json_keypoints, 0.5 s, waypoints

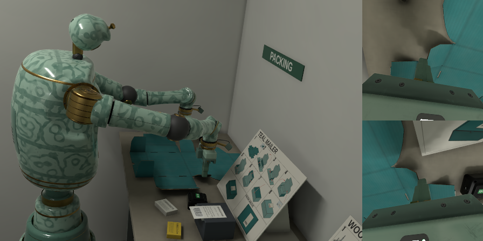R 581 -103 54, 0 0 -100, -13 -99 0, 0. L 621 294 57, 0 1 -100, -11 -99 -1, 0. Base. Camera -111 -1577 869, 34 88 -34, 94 -32 10
{"right": {"points": [581.9, -103.1, 174.4, 582.7, -93.5, 54.3, 580.1, -113.3, 54.4]}, "left": {"points": [621.6, 292.8, 176.7, 620.1, 284.5, 56.5, 622.3, 304.4, 56.8]}, "base": [0.0, 0.0, 0.000]}

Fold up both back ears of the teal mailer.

{"right": {"points": [580.9, -102.2, 201.0, 581.5, -90.9, 81.1, 578.9, -110.7, 80.9]}, "left": {"points": [621.9, 292.3, 201.5, 620.1, 282.1, 81.5, 622.3, 301.9, 81.5]}, "base": [-0.1, -0.1, 0.000]}
